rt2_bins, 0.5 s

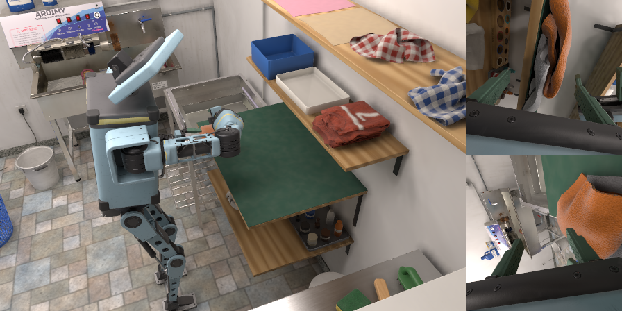R 392 212 1023, -11 85 -51, 8 -51 -86, 72. L 304 199 919, 98 0 -20, 20 1 98, 108. Base. Camera 67 -1358 2092, 20 75 -64, 95 -30 -5

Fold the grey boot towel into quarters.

0 138 73 121 109 124 109 107 128 128 128 128 128 128 6 128 128 128
